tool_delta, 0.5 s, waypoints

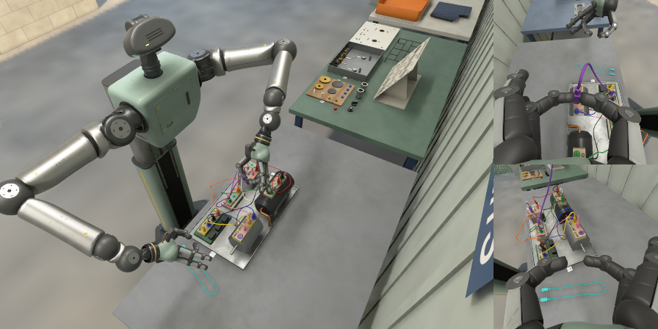R -220 996 526, 70 51 51, 60 -2 -80, 22, tips 0 -21 129, 23 103 129, 0 19 131, -23 101 131. L -31 893 699, -37 64 -67, -80 15 58, 4, tips 0 14 128, 23 -78 145, 0 -8 130, -23 -84 143. Base. Camera 1247, -3 75 66, 100 4 0

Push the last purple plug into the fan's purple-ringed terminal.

R500500500500500500499t500500500i500500500m500500500r500503497 L447499684498520488496t500489493i500499500m500520486r500495496 B500500500
